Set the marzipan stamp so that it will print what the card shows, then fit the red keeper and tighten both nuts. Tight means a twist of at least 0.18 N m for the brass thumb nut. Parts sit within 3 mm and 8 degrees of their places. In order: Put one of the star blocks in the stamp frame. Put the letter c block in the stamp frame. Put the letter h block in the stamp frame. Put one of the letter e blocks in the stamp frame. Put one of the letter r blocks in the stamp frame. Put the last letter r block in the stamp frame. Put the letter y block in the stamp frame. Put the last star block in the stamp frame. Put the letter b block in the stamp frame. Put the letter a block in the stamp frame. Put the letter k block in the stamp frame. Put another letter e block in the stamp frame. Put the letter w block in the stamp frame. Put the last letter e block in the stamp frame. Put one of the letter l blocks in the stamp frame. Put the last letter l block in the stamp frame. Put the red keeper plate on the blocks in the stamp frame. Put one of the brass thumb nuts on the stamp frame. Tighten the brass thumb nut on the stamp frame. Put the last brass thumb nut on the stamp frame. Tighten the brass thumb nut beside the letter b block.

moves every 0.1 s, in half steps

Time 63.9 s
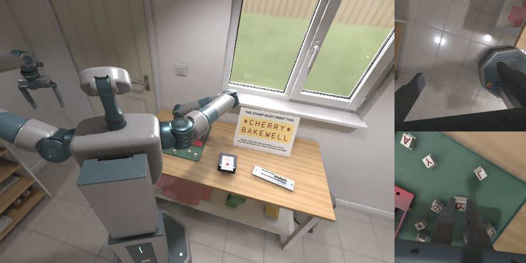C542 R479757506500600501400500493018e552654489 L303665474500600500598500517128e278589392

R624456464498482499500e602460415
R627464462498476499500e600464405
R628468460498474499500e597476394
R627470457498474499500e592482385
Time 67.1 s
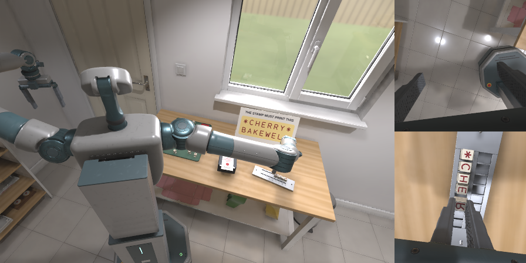C542 R636763445500600500453500412018e592656383 L303665474500600500598500518128e278589393

hold
hold
hold
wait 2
R497498501
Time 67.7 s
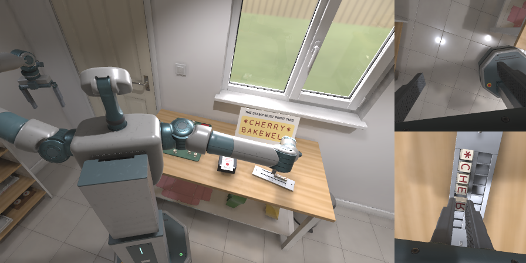C542 R635763445500600500453500412018e592656383 L303665474500600500598500518128e278589393

R496498500
hold
hold
hold
R501510498
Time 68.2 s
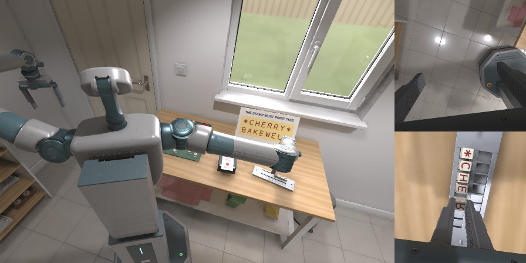C542 R635763445500600500453500412018e593656383 L303665474500600500598500518128e278589393

R501524498
R501530498502498501500
R499528497
R500520496
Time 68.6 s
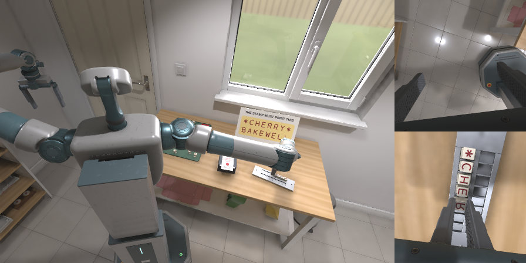C542 R635768445500600500453500412018e593658385 L303665474500600500598500518128e278589393

R499516497
R499512497
R498510499
hold
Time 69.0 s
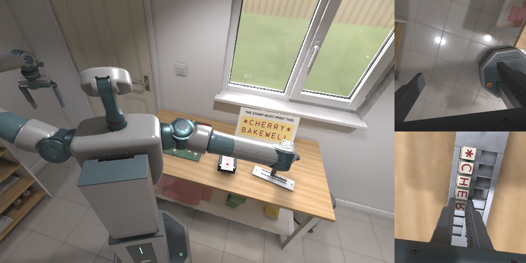C542 R635770445500600500453500412018e593659386 L303665474500600500598500518128e278589393

hold
hold
R499500497500500500510
R499500497500500500506
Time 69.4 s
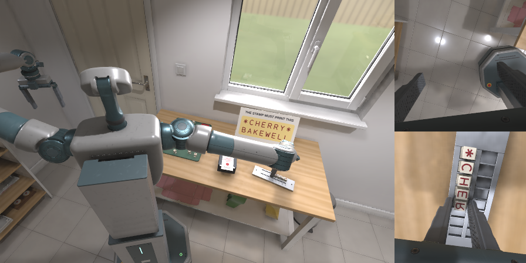C542 R635771445500600500453500412026e593659386 L303665474500600500598500518128e278589393

hold
hold
R498494499
R497474501e500496491
R489452508e498486481
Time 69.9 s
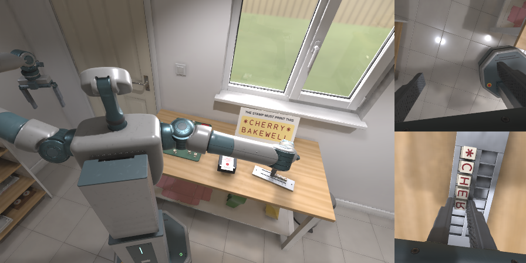C542 R635769445500600500453500412024e593658386 L303665474500600500598500518128e278589393

R463444533500502500500e502480492
R433452560500506500500e505478512
R410472584500510500500e508482533
R400486595500516500508e509488549
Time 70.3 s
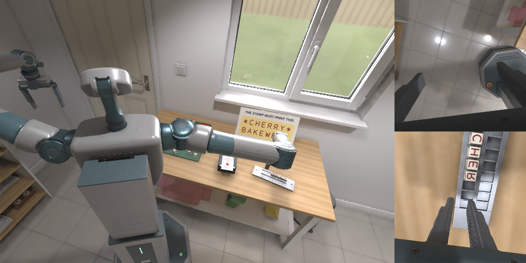C542 R626762454500600500451500413024e593655386 L303665473500600500598500518128e278589393

R396496598500518500500e508494563
R397498596500520500500
R396498593502520501500
R395498595502522501500e506470595
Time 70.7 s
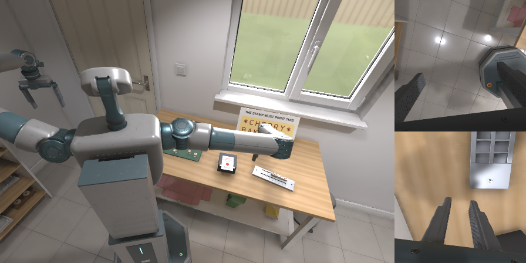C542 R607762473501600500440500420032e595653398 L303665474500600500598500517128e278589393

R395498592502522501500e502468602
R390498592499522502500
R388498591499520502500
R390496592501520503500
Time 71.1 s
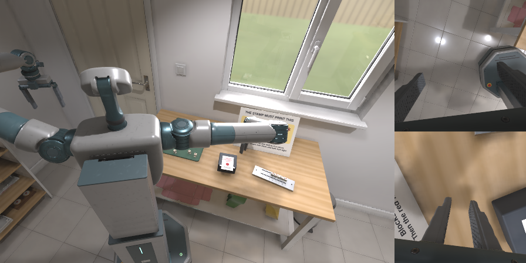C542 R588762489500600499430500428032e594649415 L303665474500600500598500517128e278589393

R392494589502520501500
R392492589502522501500
R390492588500522500500
R388494587500520500500
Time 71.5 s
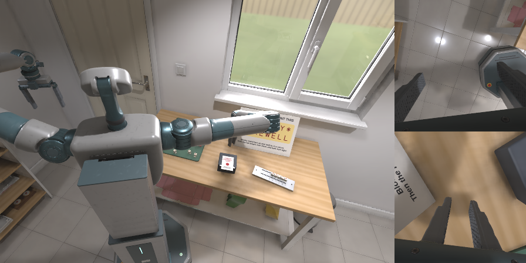C542 R570761504500600500422500438032e591648433 L303665474500600500598500518128e278589392

R388494587500520500500e460494614
R388494587502520501500
R388492587502522501500
R389492585502520501500
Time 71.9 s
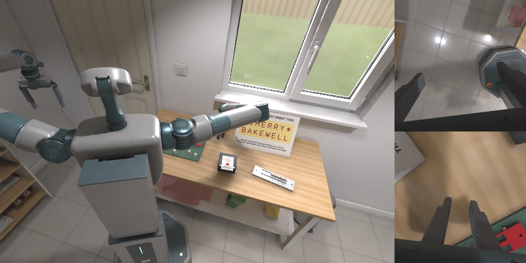C542 R551761520500600500415500448032e583648452 L303665474500600500598500518128e278589392

R388494584500520500500
R386494583500520500500
R385494580500520500500
R384492578502522501500
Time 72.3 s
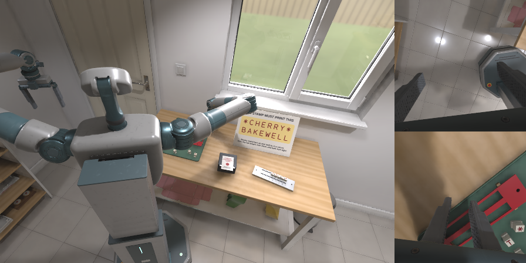C542 R532760534500600499409500459032e571649470 L303665474500600500598500517128e278589392

R384492578502522501500e411502596
R382492577502522501500
R380492576502520501500
R380494573502520501500
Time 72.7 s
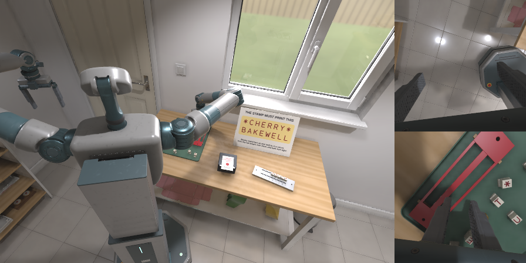C542 R511759548500600499404500471032e556649486 L303665474500600500598500517128e278589392

R380494573502516501500
R381496570501512498500
R388504566
R398516558
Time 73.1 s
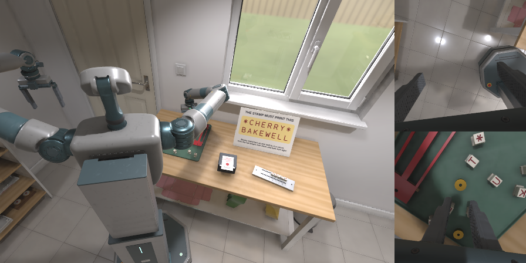C542 R491759560501600499403500478032e538652498 L303665474500600500598500518128e278589392

R427526541502502501500
R459532524
R487524509
hold
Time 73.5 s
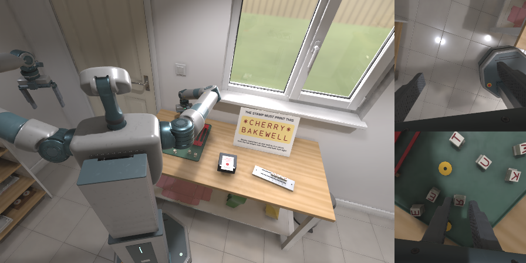C542 R484764565500600499402500478032e527657502 L303665474500600500598500517128e278589392

hold
hold
hold
hold
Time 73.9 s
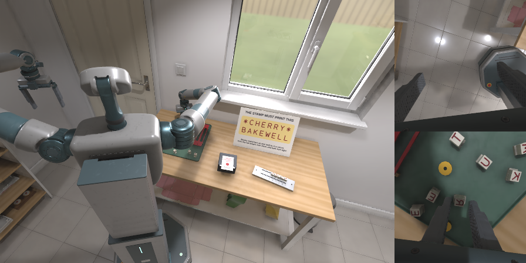C542 R484765565500600500402500478032e527657502 L303665474500600500598500518128e278589392

hold
hold
R504498497
hold
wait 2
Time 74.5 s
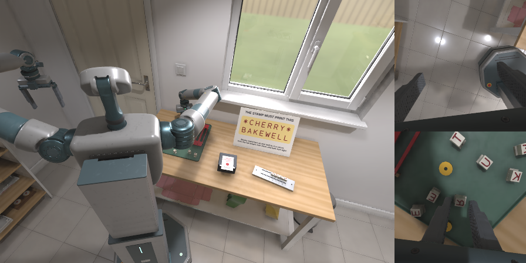C542 R484765565500600500402500478032e527657502 L303665474500600500598500518128e278589392

R503514499500502500500
R503530499500504500500
R501538498
R501536498
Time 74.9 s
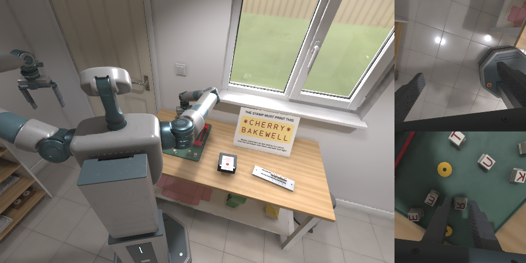C542 R484769565500600500402500480032e526660502 L303665474500600500598500518128e278589392

R501524498
hold
R501504498
hold
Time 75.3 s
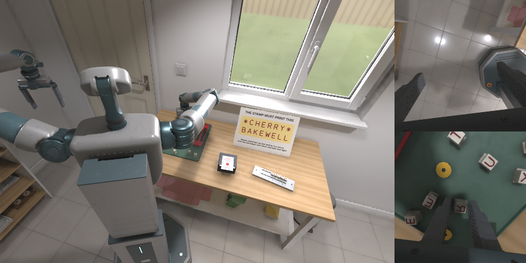C542 R484772565500600500402500480032e525662502 L303665474500600500598500517128e278589392

R501500498500500500468
hold
hold
hold
R502484496
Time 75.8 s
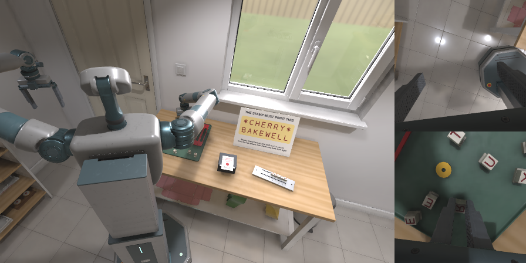C542 R484772565500600500402500480018e524662502 L303665474500600500598500518128e278589392

R502460496
R516436486502502501500e531452496
R540420466500508500500
R568426445500518500500
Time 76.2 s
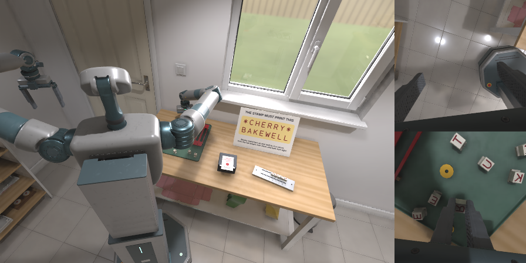C542 R485765564500600501402500480018e530655501 L303665474500600500598500518128e278589392

R591444427497530501500
R603464418497540501500
R605474417497546501500
R603478418499550502500
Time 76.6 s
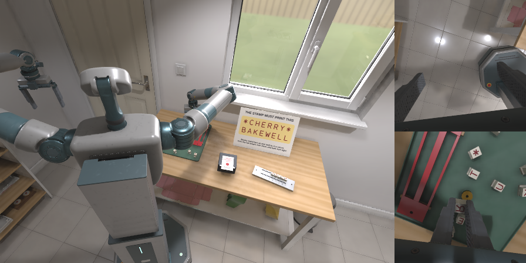C542 R502756551500600501400500502018e549648491 L303665474500600500598500518128e278589392

R601482417498550499500
R602482415498550499500
R602484415498548499500e585486417
R604486416500548500500e584488410
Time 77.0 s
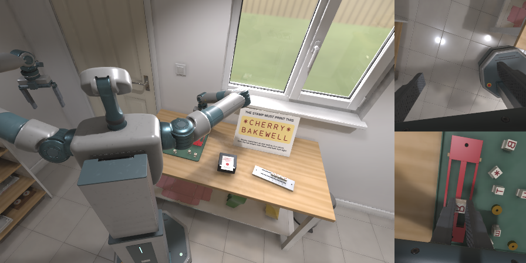C542 R519753536500600500405500531018e566645477 L303665474500600500598500518128e278589392

R601488417500548500500
R601490417498548499500
R601490417497548501500
R601492417497548501500
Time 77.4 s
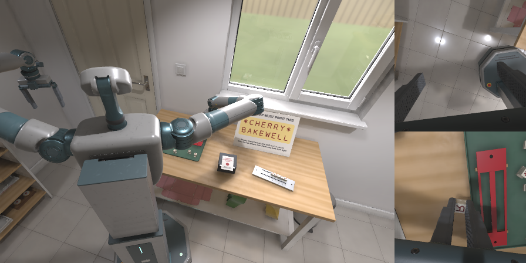C542 R535751524500600500416500554018e579644460 L303665474500600500598500518128e278589392

R603494418500548500500
R601496417500548500500
R601496417500550500500
R601496417498550499500
